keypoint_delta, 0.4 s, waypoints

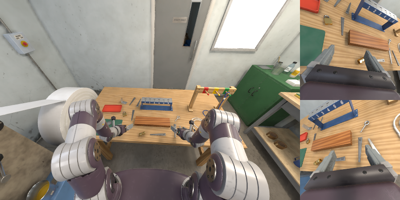R 223 710 428, -21 63 74, 96 26 6, 91. L -194 710 452, 30 64 71, 95 -25 -18, 93. Base. Camera 1691, 0 68 73, 100 0 0

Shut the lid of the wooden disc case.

R500495498496500497504502498 L499496498505499498496502499 B500500500
